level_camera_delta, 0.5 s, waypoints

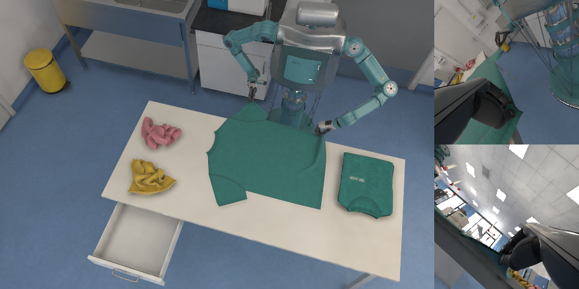R 166 1839 1447, -16 47 -87, -9 -88 -47, 0, tips 14 39 125, 21 48 125, 3 46 125. L 570 1833 1183, -2 100 -7, 95 0 -30, 0, tips 17 -42 122, 23 -57 126, 4 -53 124. Base. Camera 2678, -3 85 52, 100 3 0

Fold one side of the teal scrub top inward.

R509500531500498500500t505536481i496476487m503489493 L510500530498500501500t502473486i496525488m501509495 B500500500
